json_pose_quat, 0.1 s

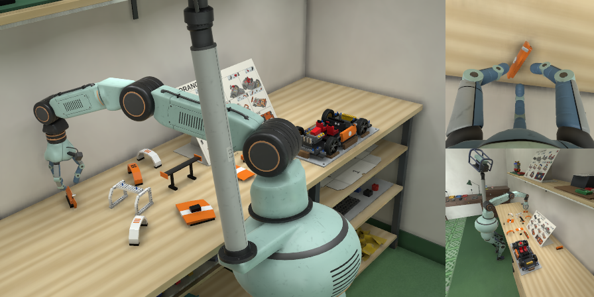R 634 241 78, 0 -1 -100, 33 94 -1, 42, tips 0 -29 147, 25 15 147, -25 15 146. Base. Camera -805 899 928, 65 -61 -45, -70 -71 -5
{"arm": {"position": [0.634, 0.241, 0.078], "rotation": [0.000, -0.166, -0.986, 0.004], "gripper": 0.042, "thumb": [0.000, -0.029, 0.147], "index": [0.025, 0.015, 0.147], "middle": [-0.025, 0.015, 0.146]}, "base": [0.000, 0.000, 0.000]}

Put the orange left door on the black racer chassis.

{"arm": {"position": [0.635, 0.241, 0.079], "rotation": [-0.003, -0.167, -0.986, 0.002], "index": [0.025, 0.015, 0.146], "middle": [-0.026, 0.014, 0.146]}}
